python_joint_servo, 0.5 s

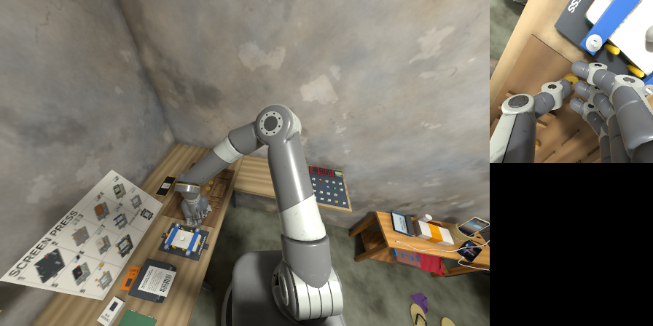R joints -3 51 55 116 -73 51 -28, 381 364 42, -2 5 -100, -32 95 5, 3, tips 0 -12 176, 30 9 178, 0 14 178, -30 9 178. Torso joints 763. Base. Camera 19 153 831, 67 -3 -74, -5 -100 0
arm.servo_j([-0.048, 0.896, 0.952, 2.031, -1.273, 0.893, -0.492])
arm.gripper.move(0.003)
arm.move_thumb(0.000, -0.012, 0.176)
arm.move_index(0.030, 0.009, 0.178)
arm.move_middle(0.000, 0.014, 0.178)
arm.move_ring(-0.030, 0.009, 0.178)
torso.move(0.763)
base.move(0.000, 0.000, 0.000)

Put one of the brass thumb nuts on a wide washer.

arm.servo_j([0.003, 0.871, 1.051, 2.020, -1.245, 0.985, -0.697])
arm.gripper.move(0.000)
arm.move_thumb(0.000, -0.006, 0.174)
arm.move_index(0.030, 0.009, 0.177)
arm.move_middle(0.000, 0.010, 0.177)
arm.move_ring(-0.030, 0.009, 0.177)
torso.move(0.764)
